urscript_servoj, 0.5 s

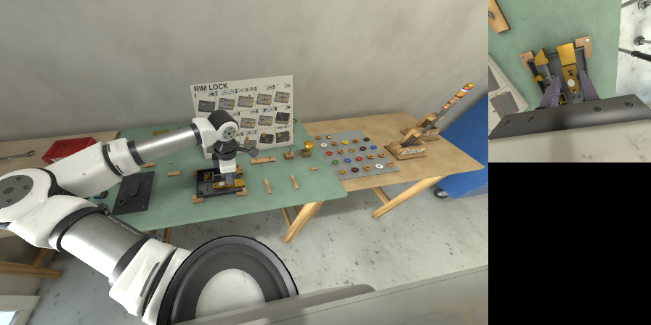R joints -64 99 86 132 80 87 22, 592 -19 66, 0 0 -100, -100 0 0, 37. Torso joints 612. Base. Head -10 50. Camera 246 -13 549, 63 -11 -77, -17 -99 0
servoj([-1.1158, 1.7260, 1.4934, 2.3079, 1.4016, 1.5227, 0.3811])
rq_move(169)
set_torso([0.612])
set_base([0.000, 0.000, 0.0000])
set_head([-0.1728, 0.8711])

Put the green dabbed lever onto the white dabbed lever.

servoj([-1.1184, 1.7345, 1.4729, 2.3035, 1.3801, 1.5323, 0.3852])
set_base([0.000, 0.001, 0.0000])
set_head([-0.1741, 0.8708])
